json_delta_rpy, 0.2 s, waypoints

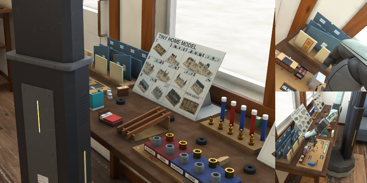R 524 447 134, 2 3 -100, 92 -39 0, 37, tips 19 18 149, 20 95 150, 8 53 90, -13 48 80. Base. Camera -1121 -893 721, 81 46 -36, 50 -87 2

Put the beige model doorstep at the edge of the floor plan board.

{"arm": {"position": {"x": 0.5, "y": -48.2, "z": 9.3}, "rotation": {"roll": 0.6, "pitch": 0.0, "yaw": 0.2}, "thumb": {"thumb_x": 0.0, "thumb_y": -0.1, "thumb_z": 0.0}, "index": {"index_x": 0.0, "index_y": 0.2, "index_z": 0.0}, "middle": {"middle_x": 0.0, "middle_y": 0.1, "middle_z": 0.0}, "ring": {"ring_x": 0.0, "ring_y": 0.0, "ring_z": 0.1}}}
